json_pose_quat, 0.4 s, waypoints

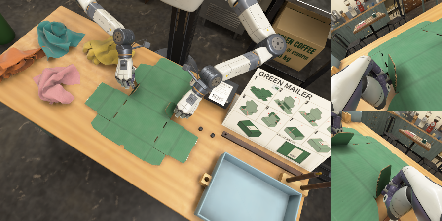R 587 22 30, 8 26 -96, 94 29 16, 0, tips 21 44 80, 17 48 124, 6 44 74, -10 40 66, -22 38 60. L 608 260 31, 13 -24 -96, -98 11 -16, 0, tips 21 -44 80, 17 -48 125, 6 -43 74, -10 -41 66, -22 -39 60. Base. Camera 1016 343 884, -41 -13 -90, -45 89 7
{"right": {"position": [0.587, 0.022, 0.030], "rotation": [0.044, -0.582, -0.801, -0.133], "gripper": 0.000, "thumb": [0.021, 0.044, 0.080], "index": [0.017, 0.048, 0.124], "middle": [0.006, 0.044, 0.074], "ring": [-0.010, 0.040, 0.066], "little": [-0.022, 0.038, 0.060]}, "left": {"position": [0.608, 0.260, 0.031], "rotation": [0.032, 0.654, -0.743, 0.136], "gripper": 0.000, "thumb": [0.021, -0.044, 0.080], "index": [0.017, -0.048, 0.125], "middle": [0.006, -0.043, 0.074], "ring": [-0.010, -0.041, 0.066], "little": [-0.022, -0.039, 0.060]}, "base": [0.000, 0.000, 0.000]}

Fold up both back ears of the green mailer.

{"right": {"position": [0.581, 0.002, 0.029], "rotation": [0.027, -0.571, -0.804, -0.161], "index": [0.016, 0.053, 0.126], "ring": [-0.010, 0.040, 0.067]}, "left": {"position": [0.608, 0.279, 0.029], "rotation": [0.014, 0.646, -0.745, 0.166], "index": [0.016, -0.046, 0.124], "middle": [0.006, -0.043, 0.075]}}
